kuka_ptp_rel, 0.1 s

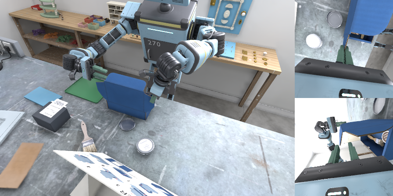R joints 81 27 -34 63 126 -80 16, 611 -123 210, -4 99 -9, 7 -9 -99, 28. L joints 127 20 -107 52 121 -83 -59, 643 155 170, 0 -26 -97, -100 -3 1, 2. Torso joints 449. Base. Camera 1161 338 698, -67 -28 -69, -40 92 2

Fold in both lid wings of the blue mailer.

R: PTP_REL {A1 3.41, A2 0.13, A3 -2.07, A4 -0.73, A5 -4.37, A6 -2.81, A7 -5.94}
R: GRIP(33.9)
L: PTP_REL {A1 -0.18, A2 -0.04, A3 -0.04, A4 -0.02, A5 -0.01, A6 0.09, A7 -0.01}
L: GRIP(0.0)
SET_torso({t1 0.8})
